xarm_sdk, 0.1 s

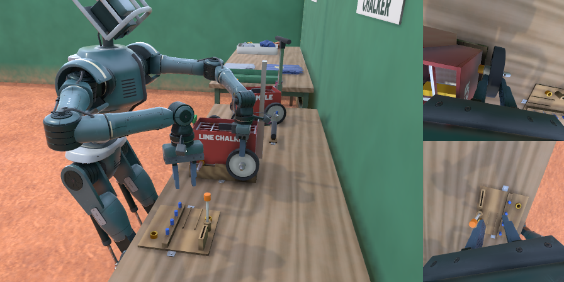R 427 -330 942, 6 -6 -100, -87 -50 -2, 38. L 533 47 890, -1 -1 -100, 6 -100 1, 24. Base. Camera 734 -1207 1459, -23 89 -38, 97 25 0
right.set_servo_cartesian([426.7, -329.9, 941.7, -178.8, -4.8, -60.2])
right.set_gripper_position(292)
left.set_servo_cartesian([532.8, 47.4, 889.6, 179.3, 0.5, 3.6])
left.set_gripper_position(184)
base.move(0.0, 0.0, 0.0)

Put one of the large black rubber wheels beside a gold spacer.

right.set_servo_cartesian([426.3, -329.7, 941.9, -178.8, -4.8, -60.2])
left.set_servo_cartesian([532.7, 47.6, 891.6, 179.4, 0.4, 3.7])
left.set_gripper_position(0)
